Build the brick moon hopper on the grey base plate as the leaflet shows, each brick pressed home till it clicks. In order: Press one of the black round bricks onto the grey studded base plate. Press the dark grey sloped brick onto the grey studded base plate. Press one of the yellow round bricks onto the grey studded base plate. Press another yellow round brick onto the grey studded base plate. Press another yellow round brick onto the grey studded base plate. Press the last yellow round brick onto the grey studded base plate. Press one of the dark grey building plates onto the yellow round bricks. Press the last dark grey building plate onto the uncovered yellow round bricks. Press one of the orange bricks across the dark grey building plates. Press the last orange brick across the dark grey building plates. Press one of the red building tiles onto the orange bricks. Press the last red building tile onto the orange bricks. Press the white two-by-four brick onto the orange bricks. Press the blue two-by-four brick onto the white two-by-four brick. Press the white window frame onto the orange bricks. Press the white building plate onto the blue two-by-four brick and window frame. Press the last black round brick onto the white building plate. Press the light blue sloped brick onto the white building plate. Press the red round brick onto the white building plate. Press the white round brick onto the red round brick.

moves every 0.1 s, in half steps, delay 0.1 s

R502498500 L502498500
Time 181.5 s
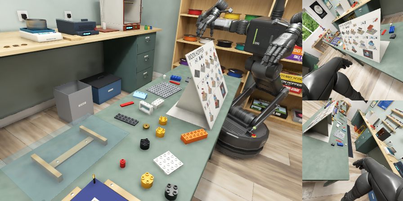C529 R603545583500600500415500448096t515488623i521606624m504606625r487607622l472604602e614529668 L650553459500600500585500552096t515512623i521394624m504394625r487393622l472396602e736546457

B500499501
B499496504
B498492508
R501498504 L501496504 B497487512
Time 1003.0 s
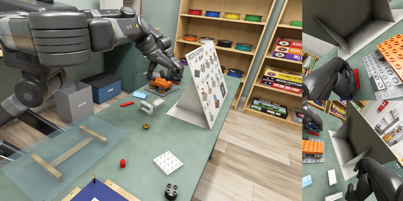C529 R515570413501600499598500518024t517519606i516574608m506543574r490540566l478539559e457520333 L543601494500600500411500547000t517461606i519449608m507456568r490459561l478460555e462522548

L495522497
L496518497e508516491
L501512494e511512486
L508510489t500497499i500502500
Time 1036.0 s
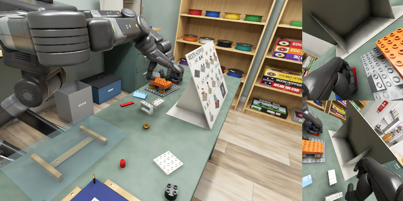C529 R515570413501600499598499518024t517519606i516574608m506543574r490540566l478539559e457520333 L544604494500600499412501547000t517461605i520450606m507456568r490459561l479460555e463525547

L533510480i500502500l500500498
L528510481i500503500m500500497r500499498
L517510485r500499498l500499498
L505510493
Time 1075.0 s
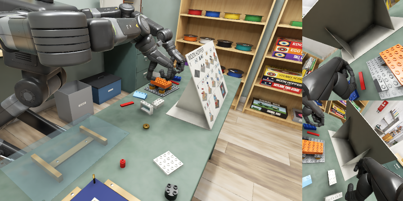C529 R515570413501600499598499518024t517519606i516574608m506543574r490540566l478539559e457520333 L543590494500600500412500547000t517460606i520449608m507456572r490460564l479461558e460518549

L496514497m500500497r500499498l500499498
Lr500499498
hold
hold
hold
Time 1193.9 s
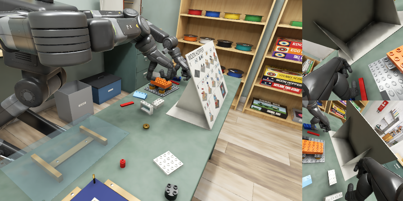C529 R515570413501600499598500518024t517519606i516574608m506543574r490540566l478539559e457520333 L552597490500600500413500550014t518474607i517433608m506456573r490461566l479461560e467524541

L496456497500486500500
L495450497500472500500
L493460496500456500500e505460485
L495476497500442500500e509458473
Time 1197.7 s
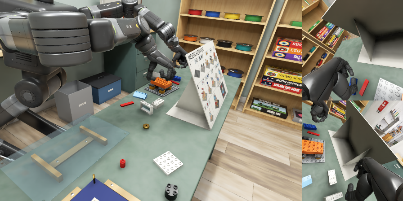C529 R515570413501600499598500518024t517519606i516574608m506543574r490540566l478539559e458520333 L548581492500600500402500479000t518465607i519446608m506456574r490460566l479461560e466509538

L483500505500568500500t500497500
L483502503500564500500t500496499
L487504504498560500500t500495499
L487514504500548500500t500499499i500502499
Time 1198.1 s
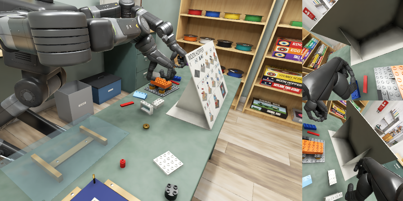C529 R515570413501600499598500518024t517519606i516574608m506543574r490540566l478539559e457520333 L545581493500600500403500526000t518461607i519448608m506456574r490460566l479461560e461512547

L489528502500532498500t501498498i501503498m500500498r500499498l500500498
L492546498500518500500m500500497r500500497l500500497
L495560497t500498499m500500497r500500497e512534492
L495550497t500498499m500500497r500500497l500500498
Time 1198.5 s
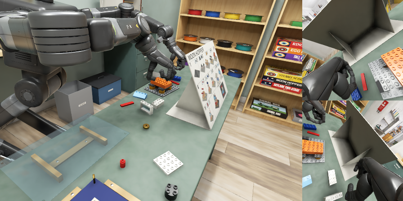C529 R515570413501600499598499518024t517519606i516574608m506543574r490540566l478539559e457520333 L544586494500600500413500549000t518460606i520449608m506456572r490460564l479461558e459518550

L495532497r500499498l500499498
Lm500500498r500499498
hold
hold
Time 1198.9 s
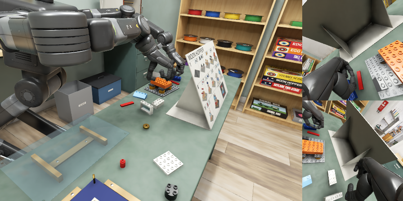C529 R515570413501600499598500518024t517519606i516574608m506543574r490540566l478539559e457520333 L544593494500600500413500550000t518460606i520449608m506456569r490459561l478460556e461520549

hold
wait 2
L496516497
L496530497
L496542497
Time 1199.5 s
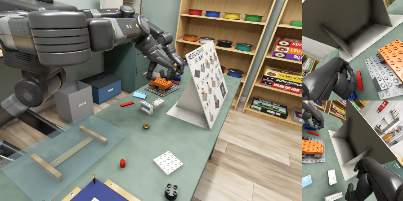C529 R515570413501600499598499518024t517519606i516574608m506543574r490540566l478539559e457520333 L544595494500600500413500550000t518460606i520449608m506456569r490459561l478460555e461521549

L496542497
L495538497i500502499
L495528497
L495522497
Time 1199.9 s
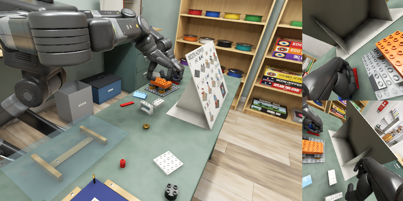C529 R515570413501600499598500518024t517519606i516574608m506543574r490540566l478539559e457520333 L544603494500600500413500550000t518460606i520449608m506456568r490459561l478460555e462525548

L496518497t500499499
L501512494i500501499
L508512491t500497498i500501499
L523510484i500502499m500500498r500499498l501500498
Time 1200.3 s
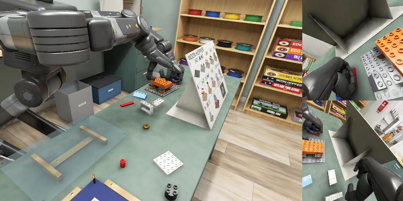C529 R515570413501600499598499518024t517519606i516574608m506543574r490540566l478539559e457520333 L545604494500600499413501550000t517461605i520450606m506456568r490459561l478460555e463526547

L533510480t500496499
L528510481m500500497r500499498
L517510485m500499498r500499498l500499499
L505510493l500499499
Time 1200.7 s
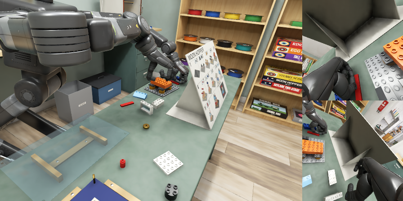C529 R515570413501600499598500518024t517519606i516574608m506543574r490540566l478539559e458520333 L551604491500600499413500550000t517461605i520450606m506456566r490458559l479459553e466529542

L499506496e509510487
L495496497
L495484497
L495468497t501500500i500498500m500500502r500501502l501501501
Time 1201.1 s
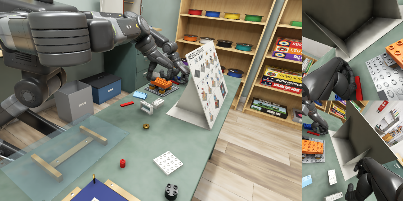C529 R515570413501600499598500518024t517519606i516574608m506543574r490540566l478539559e458520333 L552604490499600500413500550000t517461606i519450607m506455565r490458558l479459553e467528540

L496456497t500507502i498489501m500501505r500502503l501501504
L496466497t500510500i498484501m500503506r500502507l501502505
L495488497t500511501i498486501m500501506l500501504
Lt500508500m500500505r500500504l500500503
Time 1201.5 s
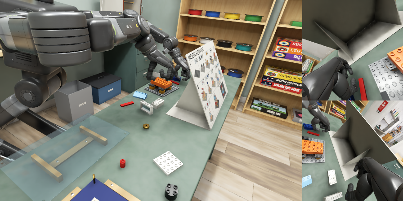C529 R515570413501600499598499518024t517519606i516574608m506543574r490540566l478539559e457520333 L552598490500600500413500550006t517468606i518437608m506458570r491460563l479460557e467525541

Lm500499503l500500502
Lr500500501
L495496497
L495488497
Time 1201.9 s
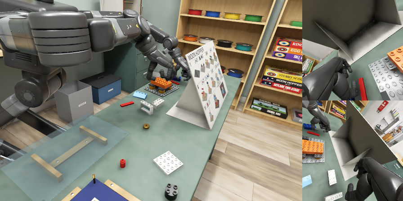C529 R515570413501600499598500518024t517519606i516574608m506543574r490540566l478539559e457520333 L552598490500600500413500550014t517474607i517432608m506457574r491460566l479461559e467525541

L496474497500496498500
L496456499500486498500e501476496
L495452497500472500500
L493460495502456500500
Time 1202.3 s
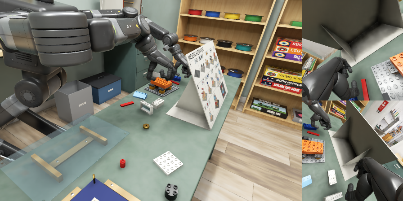C529 R515570413501600499598500518024t517519606i516574608m506543574r490540566l478539559e457520333 L552592491501600499410501544014t517474607i517432608m506457574r491460566l479461559e466522542

L493478495502444500500
L496490497500436500500
L496498497500432500500
L494500499500432500500e521488457
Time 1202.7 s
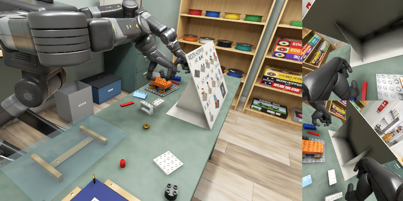C529 R515570413501600499598500518024t517519606i516574608m506543574r490540566l478539559e457520333 L552587490500600500400500507014t517474607i517432608m506457574r491460566l479461559e467513538

L495500497500432500500e523504458
L495500497500432500500
L495502497500434500500
L495502497500436500500
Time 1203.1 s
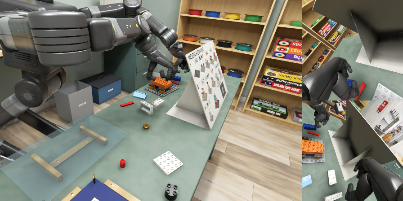C529 R515570413501600499598499518024t517519606i516574608m506543574r490540566l478539559e457520333 L551587490500600500408500460014t517474607i517432608m506457574r491460566l479461559e470511531

L495502497500444500500
L494504499500458500500
L496508499502474500500
L498516500
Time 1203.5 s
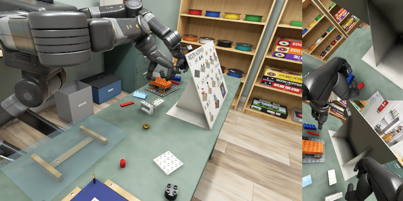C529 R515570413501600499598500518024t517519606i516574608m506543574r490540566l478539559e457520333 L551588490501600500427500431014t517474607i517432608m506457574r491460566l479461559e474513522

L498520498
L496518499500500500500
L496510497
hold
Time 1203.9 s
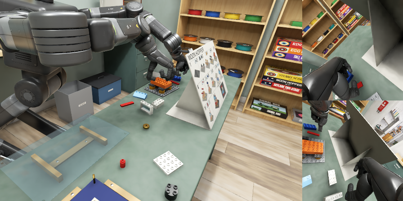C529 R515570413501600499598500518024t517519606i516574608m506543574r490540566l478539559e458520333 L551591490500600500430500429014t517474607i517432608m506457574r491460566l479461559e475515520

hold
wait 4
L496494499t500495500i501505500
L496484499500502500500
L494464499500510500500i501505500
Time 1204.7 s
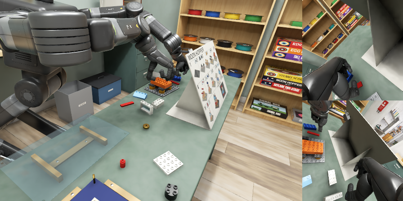C529 R515570413501600499598500518024t517519606i516574608m506543574r490540566l478539559e457520333 L551591490500600500429500429013t517473607i517433608m506457574r491460566l479461559e475515520

L494450499500520500500t500498500i500505500
L489454502500536500500i500505500
L487468504500550500500t500498500i500505500e475488554
L485486505500560500500t500497500i501506500e474498558
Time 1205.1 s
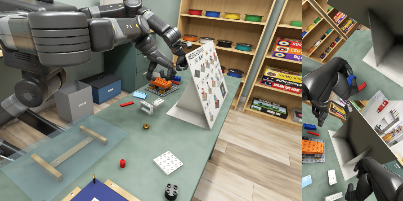C529 R515570413501600499598499518024t517519606i516574608m506543574r490540566l478539559e457520333 L550583491500600500420500439005t517468607i518440608m506457574r491460566l479461559e472511526

L485496505500566500500t500496500i501506500e472506560
L483500505500568500500t500496500i501506500e470510559
L483500505500568500500i500504499
L483502505500566500500t500497499
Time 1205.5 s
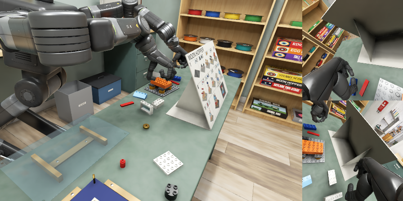C529 R515570413501600499598499518024t517519606i516574608m506543574r490540566l478539559e457520333 L548581492500600500402500480000t517465607i519447609m506457574r491460566l479461559e466509538

L485500505498566500500t500497499
L483502505498566500500t500496500
L485504505500562500500t500496500
L487512502500548498500t500496500e495528513
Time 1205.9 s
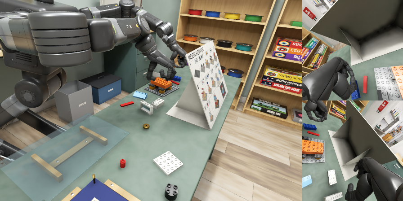C529 R515570413501600499598499518024t517519606i516574608m506543574r490540566l478539559e458520333 L545581493500600500403500526000t517461606i519448608m506457574r491460566l479461559e461513547

L490528500500534500500t500499499i500503499m500500499e503534505
L492548498500518500500t501498498i501504498m500500497r499500498l500500498e509538498
L492562498r500500497
L495550497m500500497r500500497l500500497
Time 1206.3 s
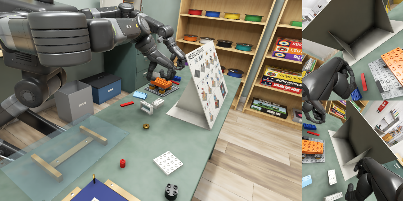C529 R515570413501600499598500518024t517519606i516574608m506543574r490540566l478539559e458520333 L544586494500600499413500549000t517460607i519449608m507457573r490460565l479461559e460518550

L495532497t500498499m500500497r500499498
L496512497r500499498l500499498
hold
hold
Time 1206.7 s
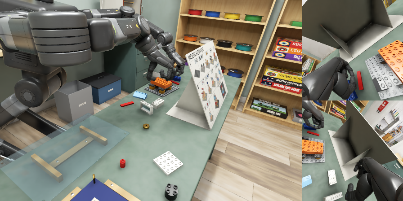C529 R515570413501600499598500518024t517519606i516574608m506543574r490540566l478539559e457520333 L544593494500600499413500550000t518460606i520449608m507457569r490459562l479460556e460521549

Li500502499
Lm500500499
hold
Li500501499
Lt500499499
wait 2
L496514497
L496528497
L495540497
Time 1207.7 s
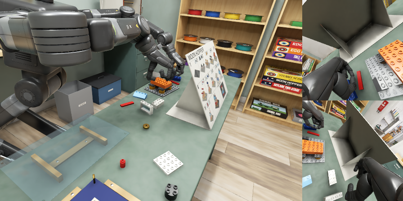C529 R515570413501600499598499518024t517519606i516574608m506543574r490540566l478539559e457520333 L544594494500600499413500550000t517461606i519449608m507457568r490459561l478459555e461522549

L495542497
L495538497
L495530497
L496522497
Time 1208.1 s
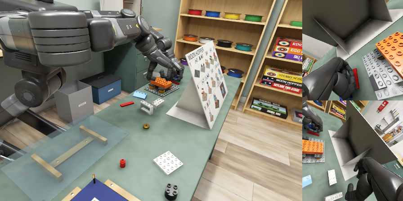C529 R515570413501600499598500518024t517519606i516574608m506543574r490540566l478539559e457520333 L544602494500600499413500550000t517461606i519449608m507457568r490459561l478459555e462525548

L497518495
L501512494e513510484
L508510489t501496498i501502499r500499499l500500499e516512479
L523510484m500499498r499499498l500500498
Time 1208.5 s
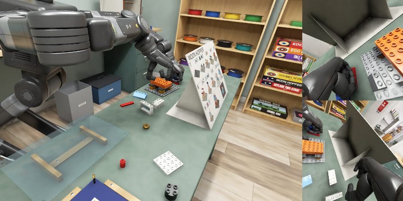C529 R515570413501600499598499518024t517519606i516574608m506543574r490540566l478539559e457520333 L544604494500600499413501550000t517461605i520450606m507457568r490459561l478459555e462527547

L533510478i500503500r499499497
L528510481m500499498l500499498
L517510485m500500498
L505510493r500500499
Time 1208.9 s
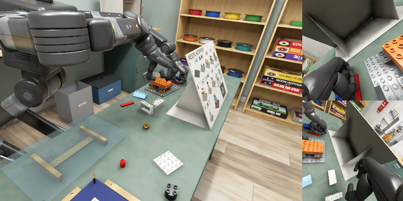C529 R515570413501600499598500517024t517519606i516574608m506543574r490540566l478539559e458520333 L551604491500600499413501550000t517461605i520451606m507456566r490458558l478459553e466528542

L497506495
L494496499t501495499
L494484499i500502499
L495468497t501500500i500497500m500500502r500500501l501501501
